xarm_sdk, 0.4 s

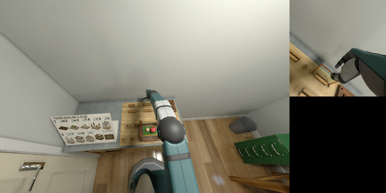R 20 741 986, -3 0 -100, 1 100 0, 10, tips 15 29 124, 15 65 125, 6 44 74. Base. Head 85 56. Camera -54 244 1756, 5 56 -83, 100 -9 0
arm.set_servo_cartesian([19.5, 740.8, 985.6, -179.9, -1.9, 179.2])
arm.set_gripper_position(88)
arm.move_thumb(15.1, 29.2, 124.1)
arm.move_index(15.3, 64.8, 125.3)
arm.move_middle(6.2, 43.6, 73.9)
base.move(0.0, 0.0, 0.0)
head.move(85.0, 56.0)

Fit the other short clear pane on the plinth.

arm.set_servo_cartesian([19.2, 740.8, 949.2, -179.9, -2.1, 179.3])
arm.set_gripper_position(92)
arm.move_index(15.1, 64.5, 125.2)
arm.move_middle(6.0, 43.7, 73.7)
